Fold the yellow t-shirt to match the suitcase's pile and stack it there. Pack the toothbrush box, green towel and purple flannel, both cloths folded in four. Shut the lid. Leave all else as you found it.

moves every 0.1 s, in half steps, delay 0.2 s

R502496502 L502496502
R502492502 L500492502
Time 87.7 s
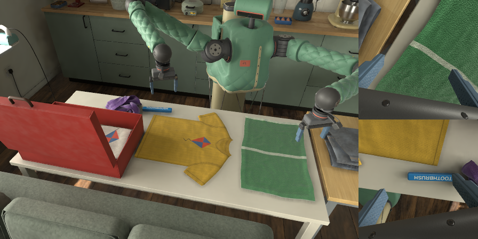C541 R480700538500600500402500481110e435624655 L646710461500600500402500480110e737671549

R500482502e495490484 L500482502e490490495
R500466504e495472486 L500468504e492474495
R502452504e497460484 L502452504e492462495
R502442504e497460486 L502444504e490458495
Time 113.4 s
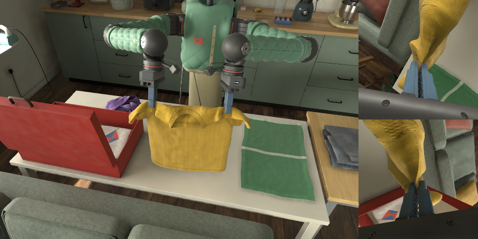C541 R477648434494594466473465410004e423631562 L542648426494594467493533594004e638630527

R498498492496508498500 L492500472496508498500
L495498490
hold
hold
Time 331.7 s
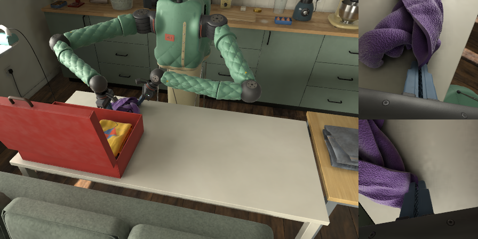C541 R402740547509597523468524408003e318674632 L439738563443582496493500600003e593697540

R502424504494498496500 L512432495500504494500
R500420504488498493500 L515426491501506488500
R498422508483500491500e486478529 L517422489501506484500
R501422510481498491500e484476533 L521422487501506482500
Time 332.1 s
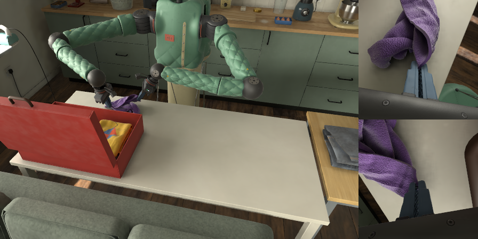C541 R402729546510597523469525408003e317671632 L441728561444583497495500600003e594688538

R501420510481498489500e486480533 L525422484499506482500
R503424512483498489500e486484533 L527424484499508482500
R503422512485498489500e490484527 L531422482499508484500
R505424510487498491500e491484521 L531424484501508484500
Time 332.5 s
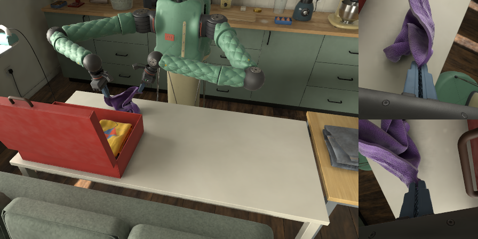C541 R401713548516598510471515405003e313665640 L445712559455589499499500600003e592673535

R512426507489498489500 L533426484501506484500
R520422507491496489500 L535424482499506484500
R526426506493496488500 L537428484497508486500
R530426506495496488500 L537428486499508486500
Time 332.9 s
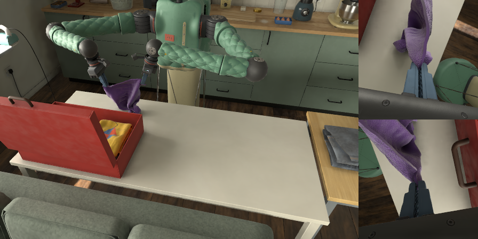C541 R402697550524597501473508404003e311661647 L451696555466594502504500600003e593660534

R536426504495496486500 L541426483499508484500e506450504
R542428501493496486500 L543430481499508484500e506452506
R548434501493496486500 L547432479497508484500e510456507
R550438499493496488500 L553438479497508484500e515464509
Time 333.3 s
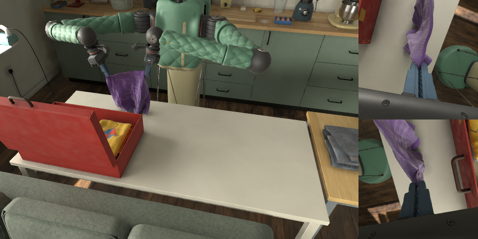C541 R408682551532595498477506403003e311658646 L458681551476597502510500600003e595648535

R554442493495496488500e514486465 L559442476499508486500e519468511
R558448490495498488500 L564450472499506486500e529478512
R561454486495498490500 L566456472497504490500e535480516
R563460484498500492500 L568462472498502492500
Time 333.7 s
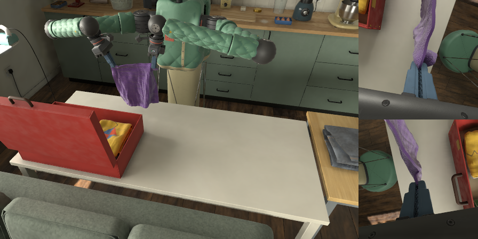C541 R418669550541591495480504402003e313655641 L469668546487599502516500599003e599639538

R569464480500500494500 L572462471500502494500
R569468478498500494500 L572468469500502494500
R571472476498500494500 L572472469498502494500
R573476473498500494500e536490436 L574476469498502492500e548492523
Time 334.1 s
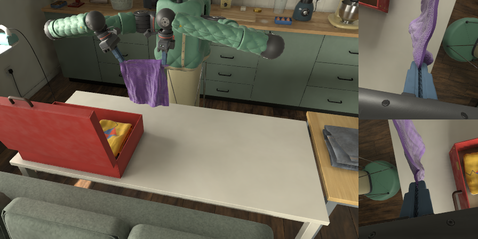C541 R431660546546588494480503402003e318652630 L483660540493600502518500598003e609635542

R573482473498500494500 L574480469498502492500e552472531
R575484473498500494500 L576484467498504494500e554474535
R575490473 L576490465e552496531
R572496469500500498500 L576496463500500498500e548514525
